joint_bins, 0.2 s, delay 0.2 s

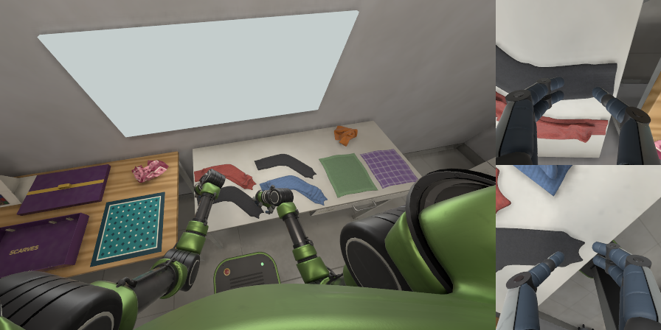R joints -5 -18 108 29 -62 129, 386 -149 866, -1 -1 -100, -67 -75 1, 42, tips 0 -30 145, 12 29 146, -12 29 147. L joints -22 7 82 -39 -97 -73, 498 131 865, 8 -2 -100, 8 100 -1, 42, tips 0 30 145, 12 -29 146, -12 -29 147. Torso joints 757. Base. Head -11 57. Camera 101 -14 1750, 53 -10 -84, -19 -98 0

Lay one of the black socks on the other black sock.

124 129 127 126 130 132 84 128 128 128 128 128 128 128 128 128 131 129 126 128 129 126 84 128 128 128 128 128 128 128 128 128 128 128 128 128 128 128
